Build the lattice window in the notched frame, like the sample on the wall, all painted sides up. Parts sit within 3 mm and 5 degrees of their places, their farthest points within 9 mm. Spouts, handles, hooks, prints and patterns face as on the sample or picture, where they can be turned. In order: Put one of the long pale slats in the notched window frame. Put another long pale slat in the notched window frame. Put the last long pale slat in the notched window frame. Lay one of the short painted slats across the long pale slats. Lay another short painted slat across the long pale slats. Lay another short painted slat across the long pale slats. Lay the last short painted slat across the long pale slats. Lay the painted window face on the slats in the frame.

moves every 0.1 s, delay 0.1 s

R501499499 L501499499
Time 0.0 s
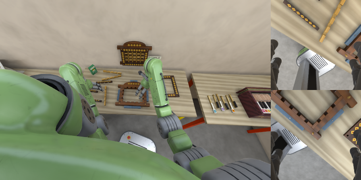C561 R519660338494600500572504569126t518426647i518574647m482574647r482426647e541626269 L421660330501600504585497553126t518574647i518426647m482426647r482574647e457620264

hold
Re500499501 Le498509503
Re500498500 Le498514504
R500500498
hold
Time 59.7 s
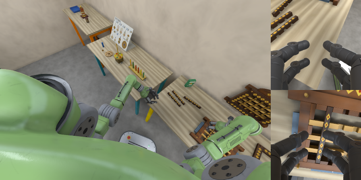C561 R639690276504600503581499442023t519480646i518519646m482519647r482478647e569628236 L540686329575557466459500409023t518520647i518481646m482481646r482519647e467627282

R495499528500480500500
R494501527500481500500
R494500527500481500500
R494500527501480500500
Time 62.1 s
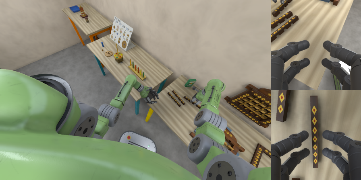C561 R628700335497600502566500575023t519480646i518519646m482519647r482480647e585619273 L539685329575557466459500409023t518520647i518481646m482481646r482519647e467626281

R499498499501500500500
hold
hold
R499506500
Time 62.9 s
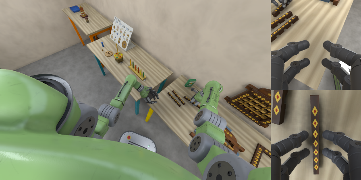C561 R627705335497600502567500575023t519480646i518519646m482519647r482480647e586620273 L539685329575557466459500409023t518520647i518481646m482481646r482519647e467626281

hold
hold
hold
Rt500502500i500498500m500497500r500503500
Rt500504500i500496500m500495500r500506500
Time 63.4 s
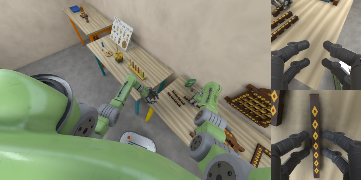C561 R627707335497600502567500574023t519481646i518519646m482519647r482480647e586620274 L539685329575557466459500409023t518520647i518481646m482481646r482519647e467626281

Rt500504500i500496500m500495500
Rt500504500i500496500m500495500r500506500
Rt500504500i500496500m500495500r500506500
Rt500504500i500496500m500495500r500506500
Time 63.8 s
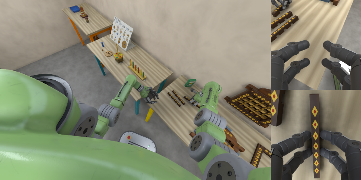C561 R627707335497600502567500574013t519486646i518515646m482514647r482486647e586620274 L539685329575557466459500409023t518520647i518481646m482481646r482519647e467626281

Rt500504500i500495500m500500499r500500499
Rt500505498i500492497m500490496r500511496
Rt500516492i500476487m500473486r500527485
Rt500526484i500463475m500460474r500540473
Rt500528483i500461473m500458471r500542470
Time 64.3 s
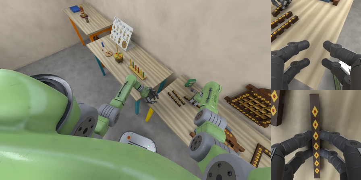C561 R627707335497600502567500574007t519489646i518512646m482512646r482489647e586620274 L539685329575557466459500409023t518520647i518481646m482481646r482519647e467626281

Rr500541471
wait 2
R499484499
R499468498500501500500
R501457492500504500500
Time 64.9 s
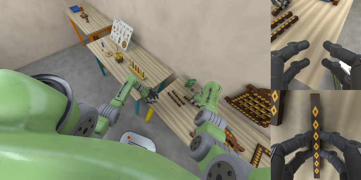C561 R627703335497600503567500574006t519490645i518512646m482511646r482489646e585620272 L539685329575557466459500409023t518520647i518481646m482481646r482519647e467626281

R504458483500508500500
R508469473500514500500
R510484466500518501500
R512495462500520501500
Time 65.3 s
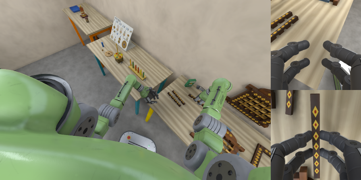C561 R630689330498600503574499567006t519490645i518512646m482511646r482489646e583620267 L539685329575557466459500409023t518520647i518481646m482481646r482519647e467626281

R513498461500520500500e497510478 Le501499501
R512500461499521500500e496509479
R511500462499520500500e496508480 Le500502500
R512500462499520500500
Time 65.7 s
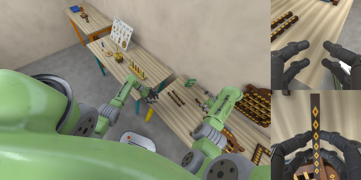C561 R635689313499600504592500540006t519490645i518512646m482511646r482489646e581624255 L539685329575557466459500409023t518520647i518481646m482481646r482519647e467626281

R512501462500520500500
R512500462500520500500
R511500462500520500500
R512500463499520500500
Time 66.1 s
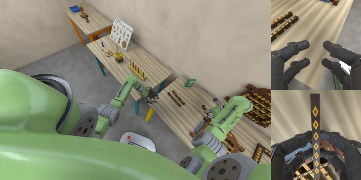C561 R640689299500600504599500516006t519490645i518512646m482511646r482489646e580626249 L539685329575557466459500409023t518520647i518481646m482481646r482519647e467626281

R512500463499520500500
R512500462499520499500
R512500462500520499500
R511500462500520500500
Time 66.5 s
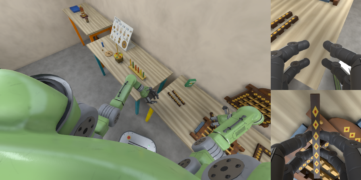C561 R646689285501600504599500487006t519490645i518512646m482511646r482489646e579626243 L539685329575557466459500409023t518520647i518481646m482481646r482519647e467626281

R512500462500520500500
R512500462499520500500
R511501462499520500500
R511500463499520499500
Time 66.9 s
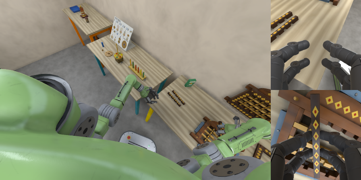C561 R651689269502600503592500460006t519490645i518512646m482511646r482489646e579626238 L539685329575557466459500409023t518520647i518481646m482481646r482519647e467626281

R512500463499520499500
R512502463500520499500
R511507464500519500500
R508516471499515500500
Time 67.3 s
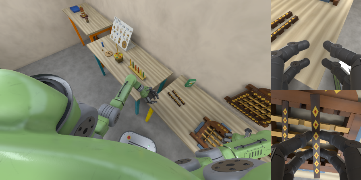C561 R657690254503600502576499436006t519490645i518512646m482511646r482489646e580626234 L539685329575557466459500409023t518520647i518481646m482481646r482519647e467626281

R506521481499510500500
R502516491
R500506496500501499500
hold
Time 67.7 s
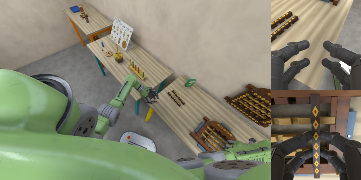C561 R660697246502600501565499424006t519490645i518512646m482511646r482489646e582627232 L539685329575557466459500409023t518520647i518481646m482481646r482519647e467626282

hold
hold
hold
R498501502500500499500
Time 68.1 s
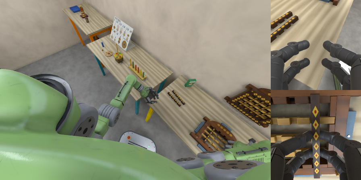C561 R660697246503600501565499424006t519490645i518512646m482511646r482489646e582627232 L539685329575557466459500409023t518520647i518481646m482481646r482519647e467626281

R497502503501500498500
R496503502
R497503500
R499503500
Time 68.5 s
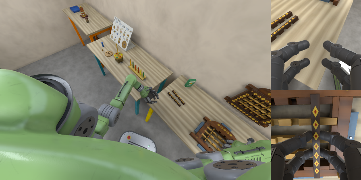C561 R659698247505600502565498424006t519490645i518512646m482511646r482489646e580628232 L539685329575557466459500409023t518520647i518481646m482481646r482519647e467626281

R499503500501500499500
R499503499
R498503499
R499502499500500500500
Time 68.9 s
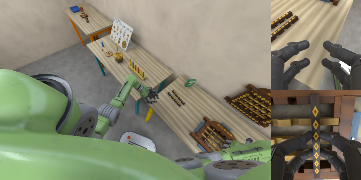C561 R659700247506600503565499424006t519490645i518512646m482511646r482489646e580629232 L539685329575557466459500409023t518520647i518481646m482481646r482519647e467626282

R499502500499500501500
hold
R499502500499500502500
R499503500
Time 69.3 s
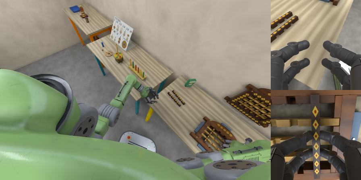C561 R659701247504600502565498424006t519490645i518512646m482511646r482490646e581629232 L539685329575557466459500409023t518520647i518481646m482481646r482519647e467626282

R499503500499500501500
hold
hold
R499504499i500461473r500540473
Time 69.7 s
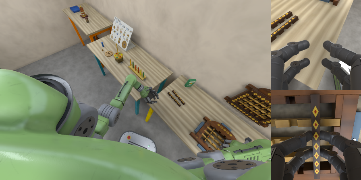C561 R659702247503600500566498424006t519490645i518512646m482511646r482490646e582628233 L540685329575557466459500409023t518520647i518481646m482481646r482519647e467626282

R499508499
R499510499
R499511500
R499511500
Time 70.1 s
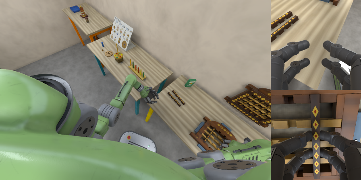C561 R659704247503600500565498424006t519489645i518511645m482511646r482489646e583629233 L540685329575557466459500409023t518520647i518481646m482481646r482519647e467626282

R499509500
R498511499
R498514499
Rr500541471
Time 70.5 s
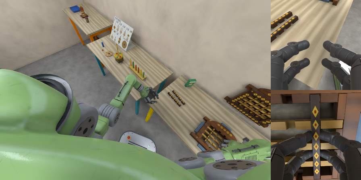C561 R661705247504600500566497425006t519489645i518511645m482511646r482489646e584629233 L540685329575557466459500409023t518520647i518481646m482481646r482519647e468626282

hold
R497511499
R497507499
R497504499
